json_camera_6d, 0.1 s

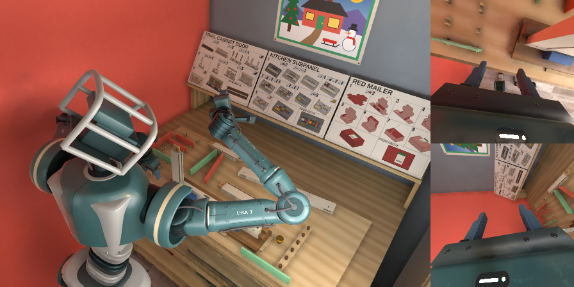R 37 -137 1193, 9 -42 90, 18 90 40, 70. L -275 127 1512, 9 64 76, 80 41 -44, 66. Base. Camera 1154, 3 -80 -61
{"right": {"position": [0.037, -0.137, 1.193], "rotation": [0.978, -0.130, -0.160, 0.185, 0.897, 0.402], "gripper": 0.070}, "left": {"position": [-0.275, 0.127, 1.512], "rotation": [0.593, -0.650, 0.475, 0.800, 0.409, -0.440], "gripper": 0.066}, "base": [0.000, 0.000, 0.000]}

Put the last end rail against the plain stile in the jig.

{"right": {"position": [0.036, -0.152, 1.207], "rotation": [0.968, -0.189, -0.166, 0.249, 0.810, 0.531], "gripper": 0.070}, "left": {"position": [-0.275, 0.127, 1.512], "rotation": [0.593, -0.649, 0.476, 0.800, 0.408, -0.440], "gripper": 0.066}, "base": [0.000, 0.000, 0.000]}
